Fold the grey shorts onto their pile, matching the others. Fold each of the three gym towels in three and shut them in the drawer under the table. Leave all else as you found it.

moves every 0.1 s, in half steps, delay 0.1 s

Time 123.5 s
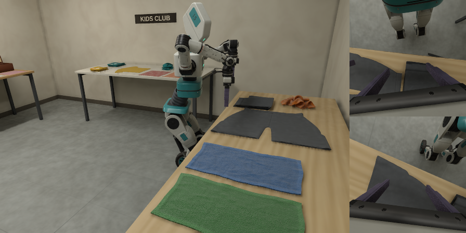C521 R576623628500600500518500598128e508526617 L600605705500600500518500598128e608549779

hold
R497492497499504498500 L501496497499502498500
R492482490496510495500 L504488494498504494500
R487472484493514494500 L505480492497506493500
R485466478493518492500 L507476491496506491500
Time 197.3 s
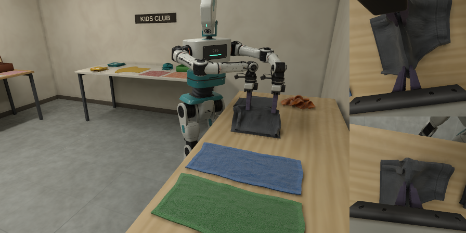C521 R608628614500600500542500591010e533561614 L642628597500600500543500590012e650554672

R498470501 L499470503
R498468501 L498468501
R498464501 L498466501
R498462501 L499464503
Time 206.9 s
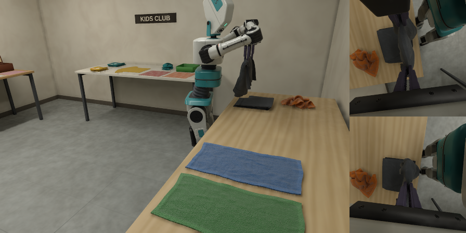C521 R629573719500600500411500545007e618521645 L646573752500600500411500545008e634524822

B500500517
R499498496500502500500 L501500497
hold
R501500497
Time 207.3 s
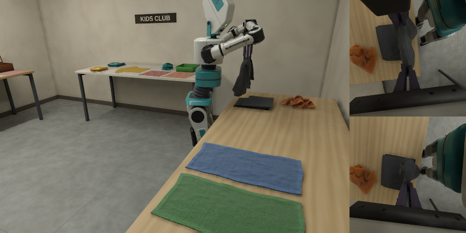C521 R629573722500600500409500542007e622521648 L645573755500600500409500541008e628524826

hold
hold
hold
hold
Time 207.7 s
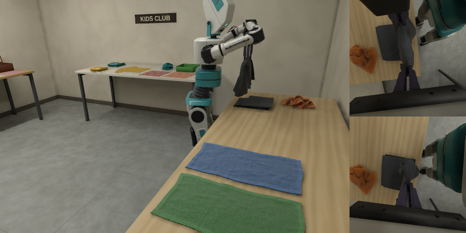C521 R629573721500600500409500542007e622521648 L645573755500600500409500541008e628524826

hold
L500500500
hold
hold
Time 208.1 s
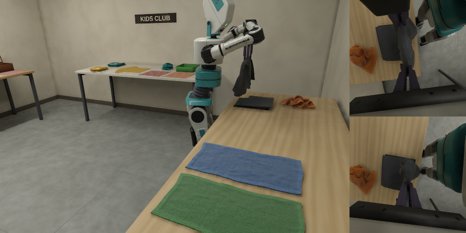C521 R629573721500600500409500542007e622521648 L645573755500600500409500541008e628524826

hold
hold
hold
hold
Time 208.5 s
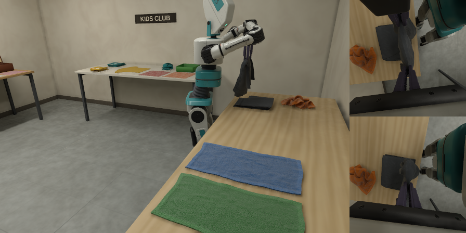C521 R629573721500600500409500542007e622521648 L645573755500600500409500541008e628524826

hold
hold
hold
hold
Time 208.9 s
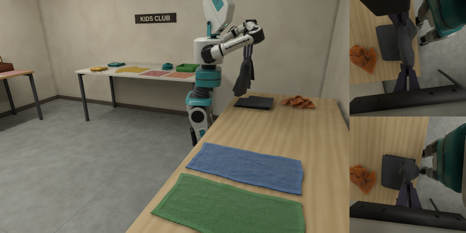C521 R629573721500600500409500542007e622521648 L645573755500600500409500541008e628524826

hold
hold
hold
hold
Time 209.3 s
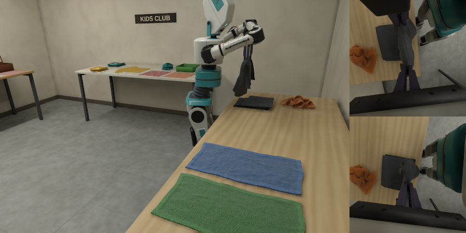C521 R629573721500600500409500542007e622521648 L645573755500600500409500541008e628524826

hold
hold
hold
hold
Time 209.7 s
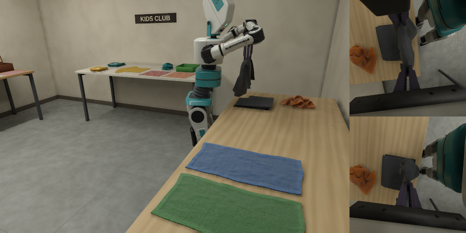C521 R629573721500600500409500542007e622521648 L645573755500600500409500541008e628524826

hold
R487502501 L487502501
R477504501 L475504503
R470504501 L471504503500502500500
R471506503 L473508502
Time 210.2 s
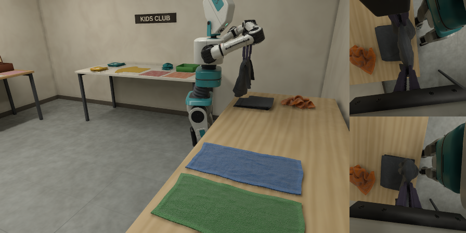C521 R626574721500600500409500542007e622521648 L642573756500600500409500542008e627525827

R475512501 L475512501
R477514501501500502500 L477514501
R480516499 L480516499
R482518498 L485520499
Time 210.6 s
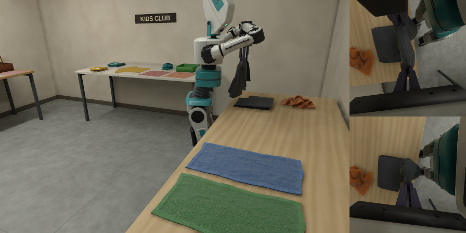C521 R621576722500600500409500543007e622521648 L637576756500600500409500542008e627525828

R487522499 L489522500
R492524501 L493524498
R499528498 L497528499
R503532497 L504534499500500500500
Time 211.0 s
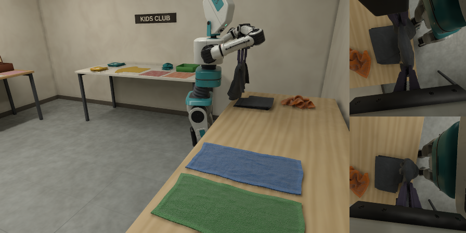C521 R618581722500600500410500543007e623524647 L634581755500600500409500542008e627528829

R509540495 L509540496
R515544494 L513544495e506512498
R517546493 L517546493
R518544491 L520544490
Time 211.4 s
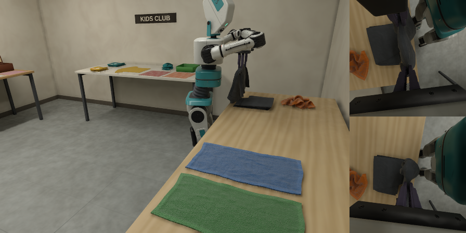C521 R621590721499600500410499543007e625530645 L636590755500600500410500543008e629531829

R523542487e501518487 L525542488
R529542487 L529542487
R531540486 L529540487
R531538486 L530538488
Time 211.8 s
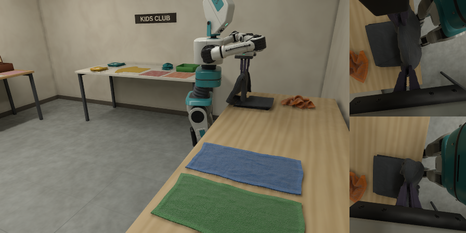C521 R625599718499600500410499543007e625533643 L641599752500600500410500543008e631534827

R529536487 L529536487
R528534485 L529534487
R529532487500500500500 L529532487500500500500
R527530487501500502500 L528530489501500502500
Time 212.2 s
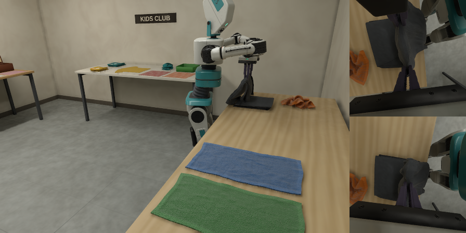C521 R632607715499600500410499543007e625538640 L647607749500600500410500543008e635538823

R527528487 L528530489
R527526487501500502500 L527528487501500502500
R525526488501500504500 L527526487503500503500
R525524488 L525524488e514504480
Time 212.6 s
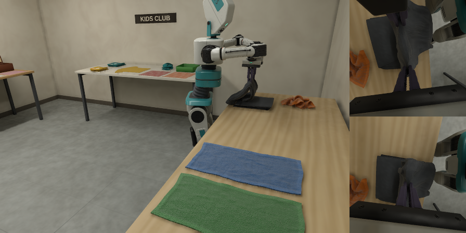C521 R638614712497600501410497543007e625544638 L654614746497600501410497543008e639542817

R524522489503500503500 L524522491501500502500e511500479
R522520489 L522520491501500504500e511506483
R524518489501500504500 L524518489501500504500
R522514489 L522516489
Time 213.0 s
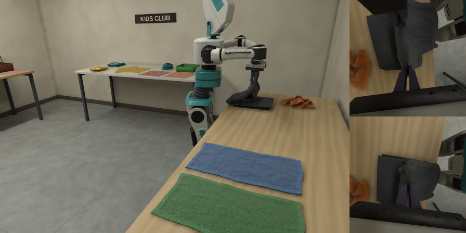C521 R643619710495600503410494543007e625547636 L659619744494600503410494543008e642543813

R512510493501498502500 L513510495
L504502499500498500500
R500498500500500500500
hold
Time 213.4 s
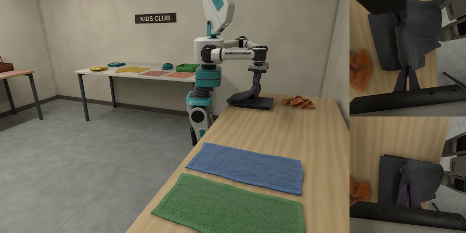C521 R646621709493600503410493542007e625548636 L662621743494600503410493542008e642544811

hold
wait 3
R498500501 L498500501
R496500501 L496500501 B501500500
R492500501 L493500503 B503500500
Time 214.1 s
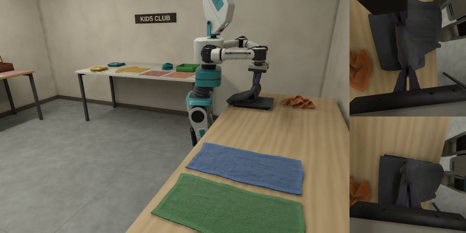C521 R646621709494600503410493543007e625548636 L662621742494600503410493542008e642544811

R489500500 L490500502 B505500500
R487500501 L488500502 B507500500
R484500502 L484500504 B509500500
R482500503 L482500503 B510500500
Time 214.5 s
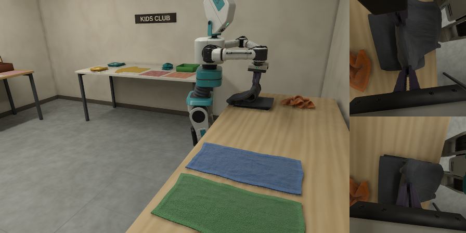C521 R645621709494600503410493543007e627548635 L661621743494600503410493542008e644544812

R482500503 L482500503 B510500500
R480500504 L482500503 B509500500
R482498503 L482500503 B509500500
R482498503 L482498505 B509500500
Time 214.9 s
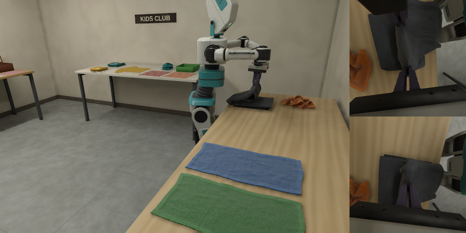C521 R646621709494600503410493543007e631548634 L662621742494600503410493542008e648544813

R486500501 L486500503 B508500500
R488500502e500494500 L488500502 B506500500
R490500502e500494500 L490500502 B504500500
Re500496500
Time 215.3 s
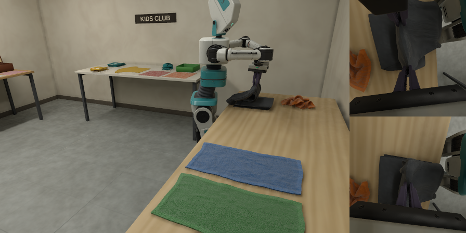C521 R646621709494600503410493543007e634547633 L662621743494600503410493542008e650543814

L498500501
hold
hold
hold
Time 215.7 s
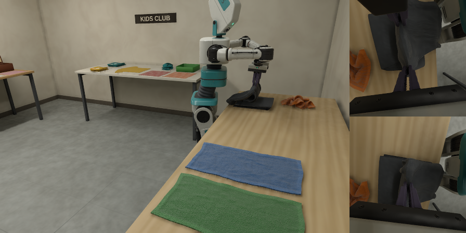C521 R646621709494600503410493543007e634547633 L661621743494600503410493542008e650544814

hold
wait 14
R506502498 L506504498501500502500
R510506494501500502500 L513508495
R516508492 L517510493501500504500
